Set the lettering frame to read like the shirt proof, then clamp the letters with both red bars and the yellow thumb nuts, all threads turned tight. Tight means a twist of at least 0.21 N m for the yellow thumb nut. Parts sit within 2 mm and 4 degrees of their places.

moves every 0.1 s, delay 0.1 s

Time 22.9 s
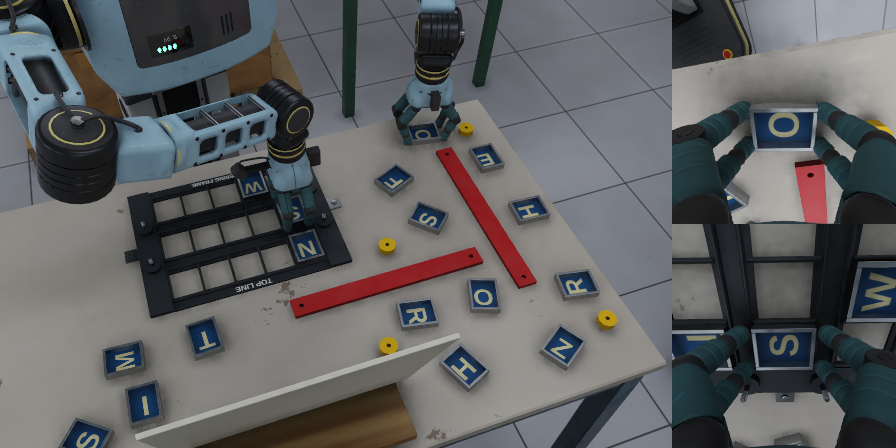C551 R479714437500600500469500595060t519462631i519538631m481538631r481462631e420639394 L541717487500600500599500515053t519534631i519465631m481466631r481535631e537641561

R496476495i500502500m500502500 L495473494500497500500t500496499i500507499m500508499r500491499
R490479484500499500500 L488467484500493500500t500497499i500505499m500506499r500494499
R483483467 L478469469500486500500t500498500i500504500m500504500r500496500
R475486450500499500500 L467476453500479500500t500499500i500503500m500503500r500497500
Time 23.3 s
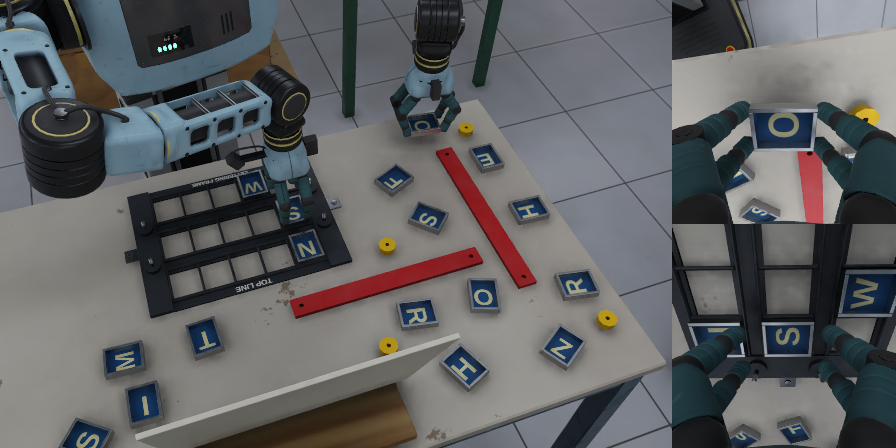C551 R478706435500600500468500595065t519459631i519541631m481541631r481459631e417635393 L539708484500600500598500519054t519534631i519464631m481465631r481535631e538641560

R468490436500498500500 L457486443500473500500t500499500i500502500m500502500r500498500
R463494428 L450492438500469500500t500499500i500501500
R461497424500498500500e440494489 L445496439500467500500m500502500r500498500e533476402
R460499423 L443498442499466500500i500502500e520476400
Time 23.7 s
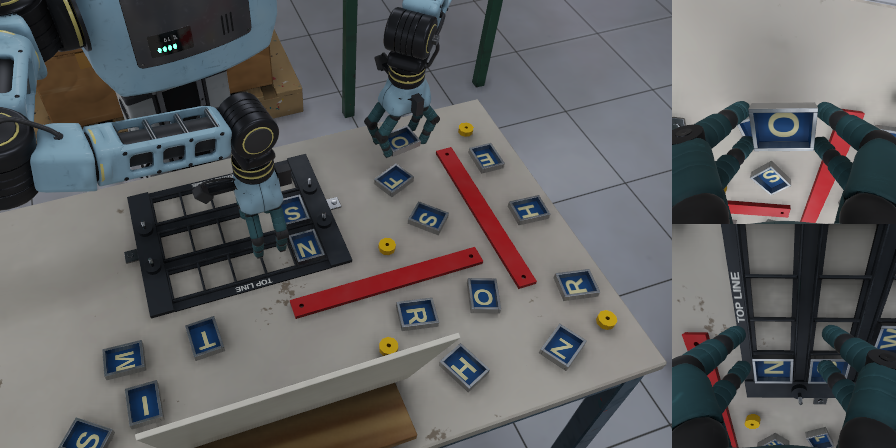C551 R468703413501600500466500594065t519459631i519541631m481541631r481459631e400632386 L525703465501600501587499549056t519535631i519463631m481464631r481536631e552636539

R460501425500498501500 L442498447499465501500t500498500i500503500m500504500r500496500e506479403
R462504427499498501500 L442499451499465501500i500504499m500505499r500495499
R466508436 L441499456499465501500t500497500
R473513449499499500500 L439500460499466501500t500498500i500504500m500504499r500496499
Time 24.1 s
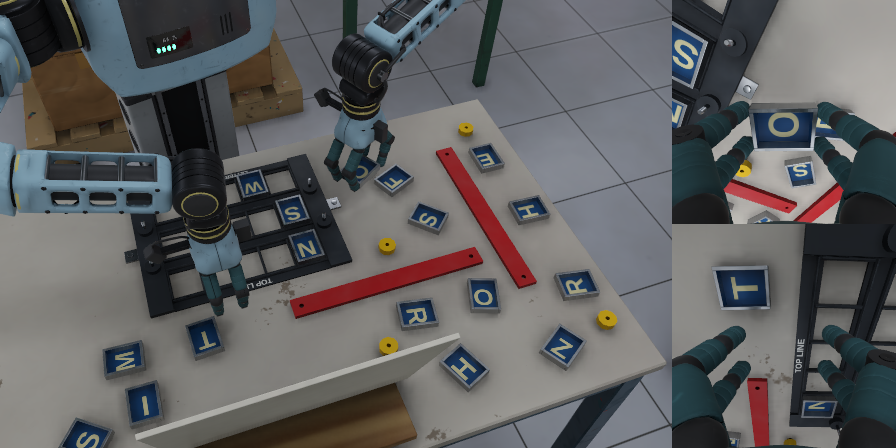C551 R455704388500600501464499593065t519459631i519541631m481541631r481459631e381632385 L506703447501600501561498579055t519535631i519464631m481465631r481535631e556628505

R482512466 L438500465498466501500i500502500m500503500r500497500
R490508482 L438501470498466501500t500499500m500502500r500498500e467501434
L438501475499465501500i500501500
L437502479499465501500
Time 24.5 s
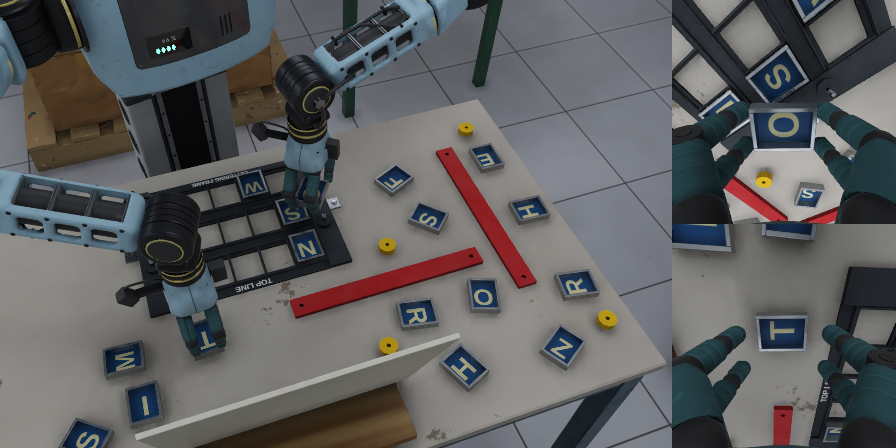C551 R448708376500600501464499593065t519459631i519541631m481541631r481459631e375634386 L486703435501600501525499597056t519535631i519463631m481464631r481536631e547628480

L438503484499466501500i500503500m500504500r500497500
L439504489499468501500t500498500i500504500r500496500
L446507493499471501500
L456510497499477501500e467506474
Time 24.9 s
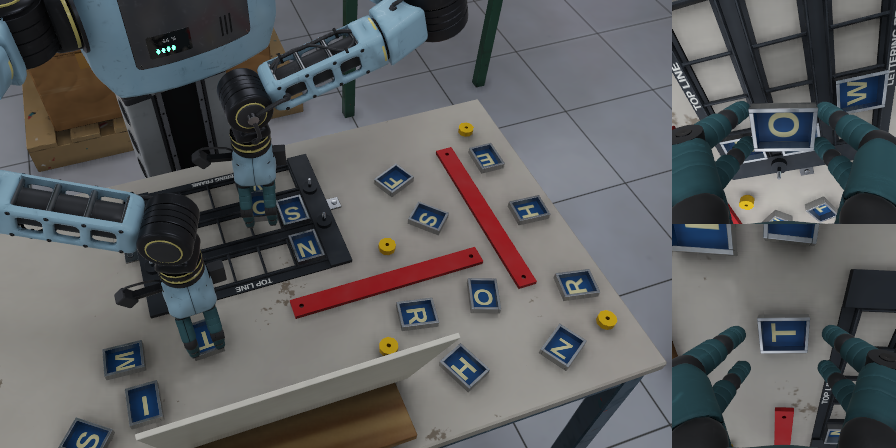C551 R448708376500600500464500593065t519459631i519541631m481541631r481459631e375634386 L465704430500600501486499599055t519535631i519464631m481464631r481536631e533630462

L471510499499484500500i500503500e477505483
L485507500t500499500i500502500m500503500r500497500
hold
L499501501499499501500
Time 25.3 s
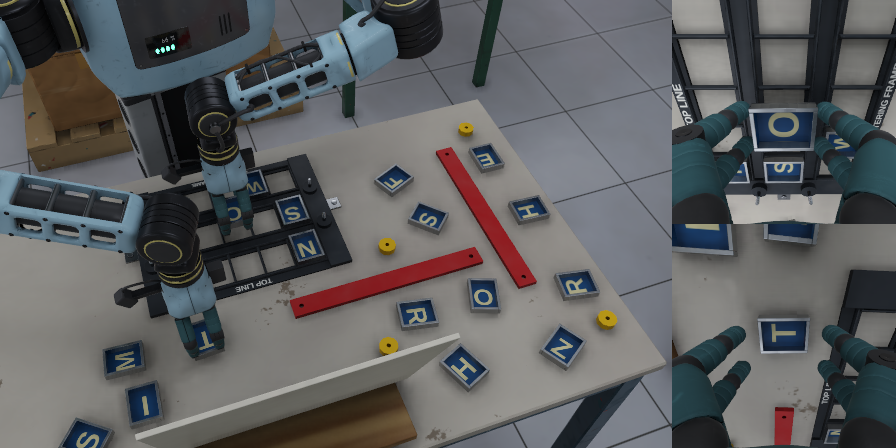C551 R448708376500600500464500593065t519459631i519541631m481541631r481459631e375633386 L455707429501600501468499595056t519535631i519463631m481464631r481536631e524631455

Lt500498500
Li500503500
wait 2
R501499502 L501500502
R502499502 L502500503
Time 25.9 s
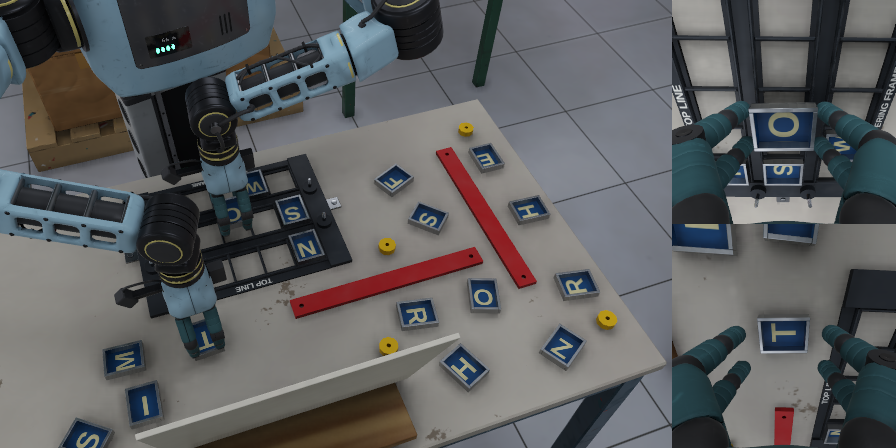C551 R448708376500600500464500593065t519459631i519541631m481541631r481459631e375633386 L455707429500600500468500595055t519535631i519463631m481464631r481536631e524632455

Lt500499500i500502500
R501499502
hold
Li500503500
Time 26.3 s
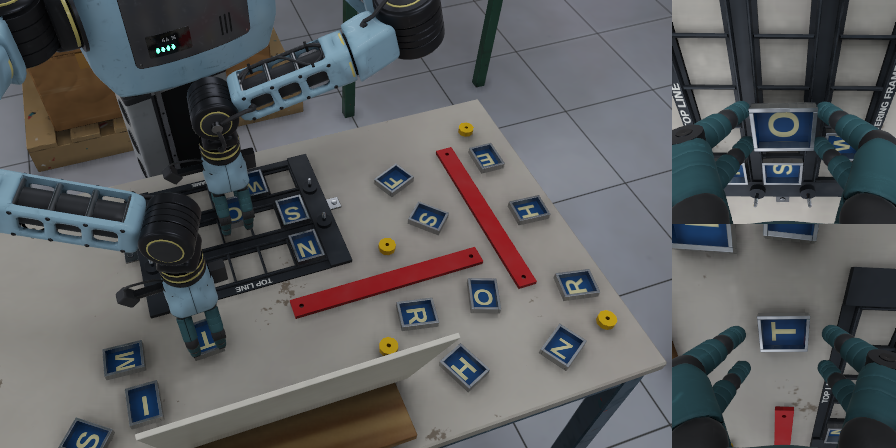C551 R449708376500600500464500593065t519459631i519541631m481541631r481459631e375633386 L455707430500600500468500595056t519535631i519463631m481464631r481536631e524632455

Lt500498499m500504499r500496499
R500501501 L500501501
R499507501 L500508501500501500500t500498500
R499515501 L500516501500502500500r500497500
R499521501 L500519501m500503500
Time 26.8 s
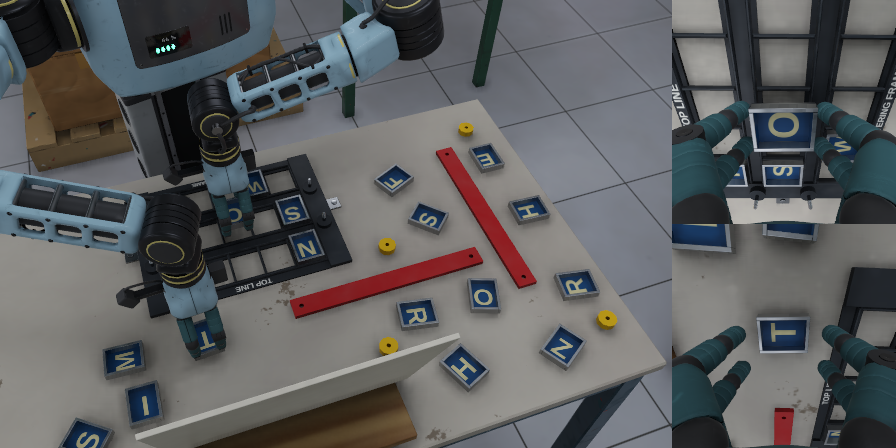C551 R448709376500600500464500593065t519459631i519541631m481541631r481459631e375634386 L455709430500600500469500595055t519535631i519463631m481464631r481536631e524632455

R499523501 L500518501
R500518501 L500513501
R500511501 L500509502
R500505501 L500506502
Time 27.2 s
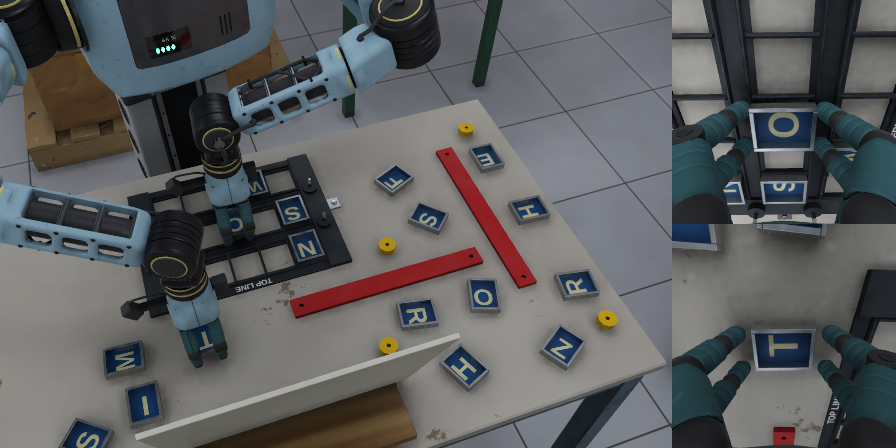C551 R448716376500600500464500593065t519459631i519541631m481541631r481459631e376637386 L455715429500600500470500595055t519535631i519463631m481464631r481536631e523636455

R500502501t500505500i500495500m500496500r500505500 L500504501
R500501501 L500502501
Rt500505500m500496500 Lt500499500i500502500m500502500r500498500
Ri500496500m500496500r500504500 L500499501i500501500m500501500r500499500
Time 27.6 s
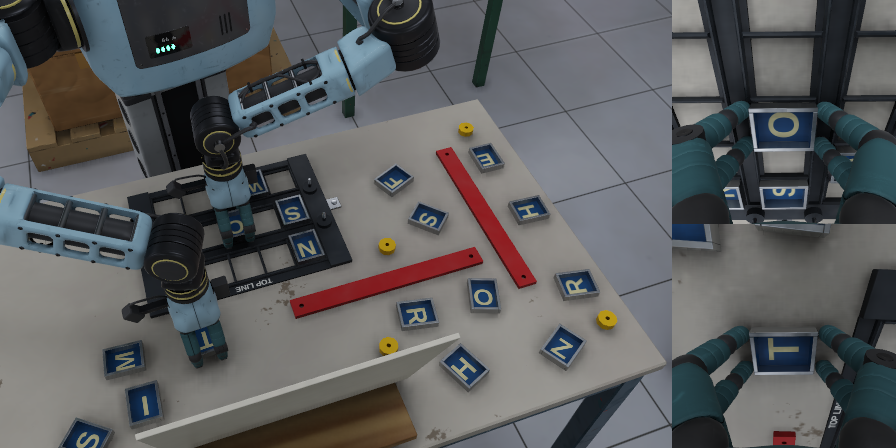C551 R448717376500600500464500593058t519463631i519537631m481538631r481463631e376637386 L455716430500600500470500595055t519535631i519463631m481464631r481536631e523636455

Rt500509499i500486498m500486498r500514498 L500497501t500501500i500499500m500499500r500501500
R500498502t500514498i500478496m500478496r500521496 L500492501t500503500i500497500m500497500r500503500
R500495502t500512498i500482497m500483497r500517497 L500486501t500505500i500495500m500495500r500505500
R500486502t500508499i500488498m500489498r500512498 L501479502t500505500
